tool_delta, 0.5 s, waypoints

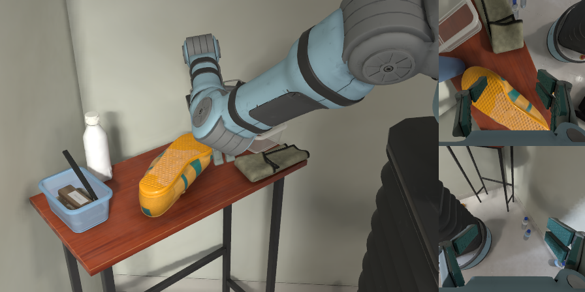R 729 632 854, -70 63 33, 45 4 89, 120. L -1 553 937, 14 98 14, 26 10 -96, 93. Camera 660, 0 51 86, 100 0 0

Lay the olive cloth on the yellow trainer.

R500500500500500500500 L609472564506523446513
